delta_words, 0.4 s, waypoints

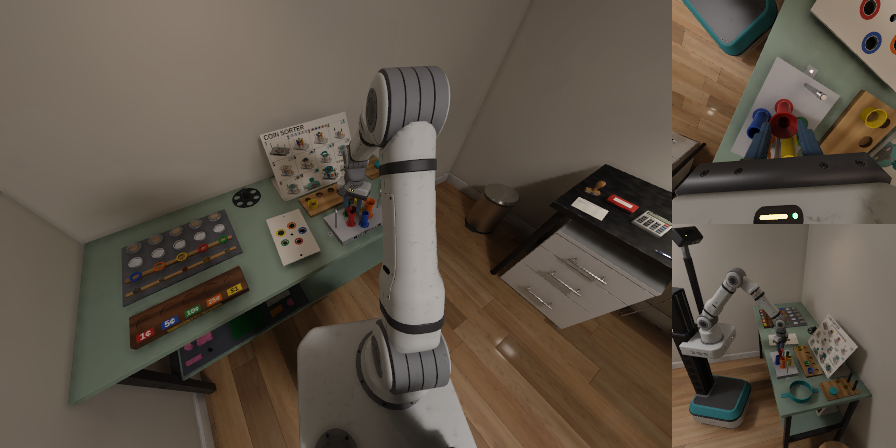R 62 622 595, 0 100 0, -92 0 39, 37. Base. Camera 748, 0 77 64, 100 0 0

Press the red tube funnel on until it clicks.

R down 5 tipaway 0 open 1
